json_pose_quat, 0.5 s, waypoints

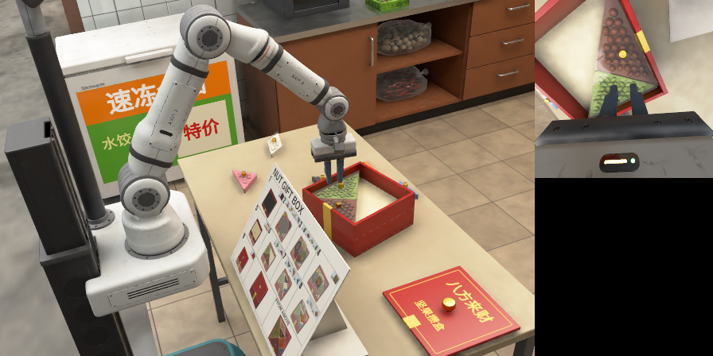R 553 -17 149, 0 0 -100, -99 17 0, 19. Base. Camera 42 -1162 983, 23 81 -55, 94 -33 -9
{"arm": {"position": [0.553, -0.017, 0.149], "rotation": [0.001, -0.644, 0.765, 0.001], "gripper": 0.019}, "base": [0.000, 0.000, 0.000]}

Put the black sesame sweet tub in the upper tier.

{"arm": {"position": [0.585, 0.127, 0.139], "rotation": [0.002, -0.637, 0.771, 0.001], "gripper": 0.028}}
